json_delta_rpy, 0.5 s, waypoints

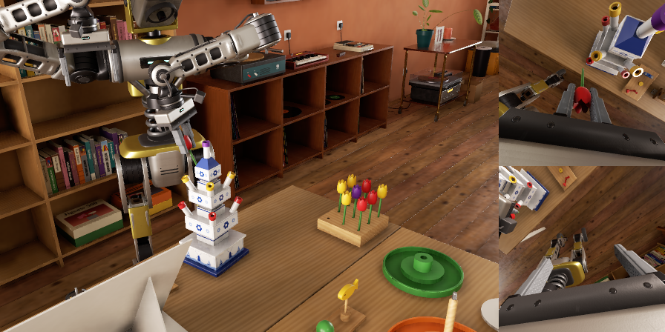R 240 -200 1237, 0 0 -100, 0 -100 0, 110. L 349 14 1050, 4 23 -97, 65 -74 -15, 25. Base. Camera 1525 -210 1505, -87 29 -40, 33 94 -3

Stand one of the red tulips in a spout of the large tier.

{"right": {"position": {"x": 0.0, "y": -0.1, "z": 0.0}, "rotation": {"roll": 0.1, "pitch": 0.0, "yaw": 0.0}}, "left": {"position": {"x": 69.1, "y": -95.5, "z": 9.2}, "rotation": {"roll": 3.7, "pitch": -5.4, "yaw": 17.1}, "grip": 0.00}}
